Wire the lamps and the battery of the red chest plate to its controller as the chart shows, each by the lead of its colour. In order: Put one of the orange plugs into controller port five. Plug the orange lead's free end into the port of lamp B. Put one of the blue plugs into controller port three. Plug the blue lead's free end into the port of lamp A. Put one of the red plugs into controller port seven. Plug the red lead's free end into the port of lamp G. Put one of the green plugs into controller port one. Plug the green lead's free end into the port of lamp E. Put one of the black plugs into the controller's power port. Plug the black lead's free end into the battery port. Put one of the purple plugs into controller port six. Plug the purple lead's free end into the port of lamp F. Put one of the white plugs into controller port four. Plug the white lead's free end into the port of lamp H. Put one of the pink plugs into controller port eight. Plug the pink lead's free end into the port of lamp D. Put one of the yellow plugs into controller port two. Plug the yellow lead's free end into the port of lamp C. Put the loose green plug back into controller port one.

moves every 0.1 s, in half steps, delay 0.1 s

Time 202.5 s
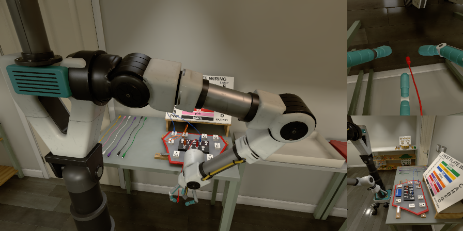C527 R513692407488597521419478554049t500469699i527515699m473515699e570555357

R494510502513414477500
R494512502513414477500
R493512501510414477500
R493512501510416477500
R493510501510416477500
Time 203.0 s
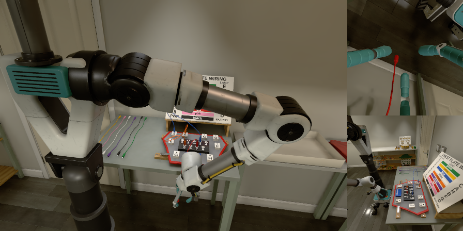C527 R512695407490597523400490498049t500469699i527515699m473515699e570557360

R494510502511416476500
R494510502511414476500
R493512501510414474500
R493512501510414474500
R494510502510416474500
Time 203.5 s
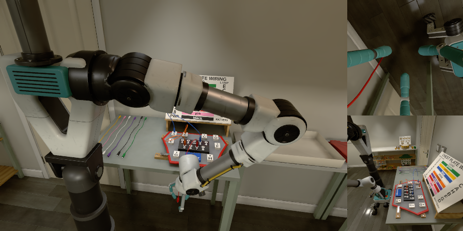C527 R512697408492597525418508443049t500469699i527515699m473515699e569560362

R496510501508416475500
R494510502507416474500e498508520
R493512501507416474500e497508522
R493512501507416474500
R493512501507416474500
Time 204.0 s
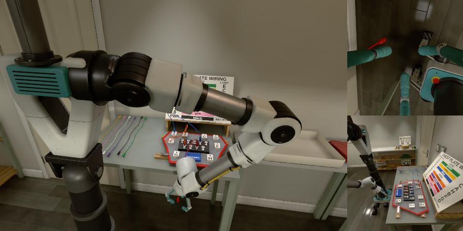C527 R511700408494596526465523409049t500469699i527515699m473515699e569562365

R493510501506416472500
R494510502508416471500
R494510502508416471500
R494510502506416472500e496512508
R493510501506416472500
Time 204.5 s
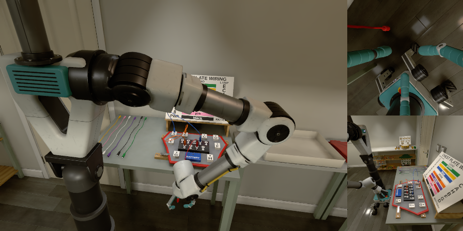C527 R510702409497596529524528407049t500469699i527515699m473515699e568565369

R493510501505416471500
R493512501505416471500e495514507
R494512502505416471500e495514507
R496512501505416471500e494514499
R494510499503416469500e494514502
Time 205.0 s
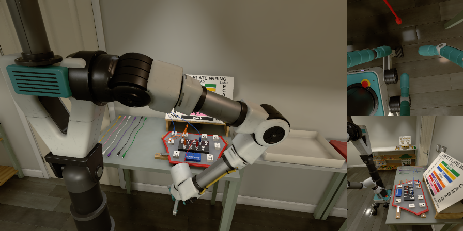C527 R510705410499595530576521438049t500469699i527515699m473515699e567568371

R493510501503418469500e495512509
R491510502503418469500
R494510502503418469500
R496512501502416468500
R493512501502416468500
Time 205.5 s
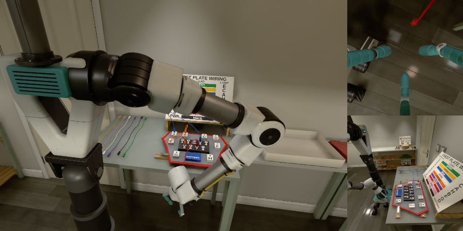C527 R509707410501595532599503489049t500469699i527515699m473515699e565571375

R493512501502418468500e490510539
R493512501502420468500e485504574
R494510499502432473500e483498585
R498506501502456483500e487496567
R501502502501478492500
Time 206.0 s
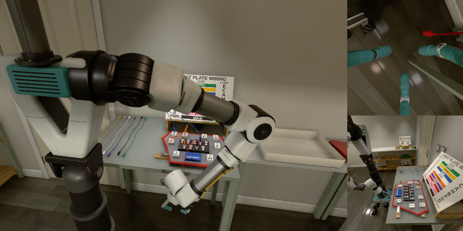C527 R508710410502594535589483541049t500469699i527515699m473515699e562572387

hold
R499498498
hold
hold
R497498500499516506500t500505500i496498500m504498500e504502473
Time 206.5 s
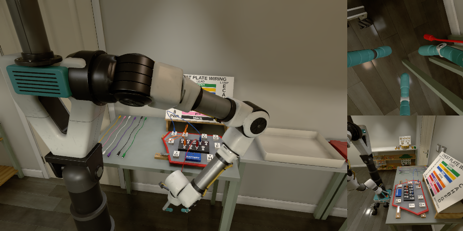C527 R508710411502594535586480547049t500469699i527515699m473515699e562572389

R496500498501536514500e510506446
R498500497503564523500t500505500i496498500m504498500
R498500497505586532500i497498499m503498499
R499500498506602536500t500507498i491495498m509495498
R497502500507610541500t500502500i498499500m502499500
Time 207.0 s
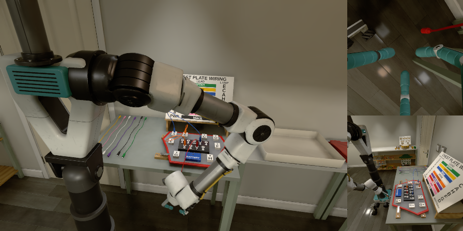C527 R508711411503593536600495507034t500476699i520512698m480511699e563574380

R499502498505612542500t500506499i494497499m506497499
R499502498506614543500t500497501i504502501m496502501
R498502497506614543500m497502501
R498502497506614543500
R499500498508614545500
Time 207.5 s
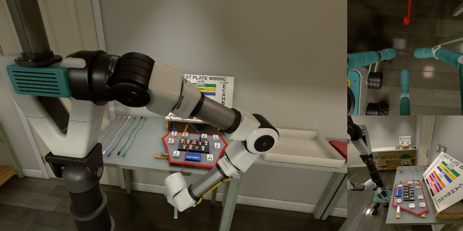C527 R508712410504593537573523436035t500476699i521512699m479512699e563577372

R499500498508614545500
R497502500508612545500
R497502500508612545500
R497502500508612545500
R496502498508614545500
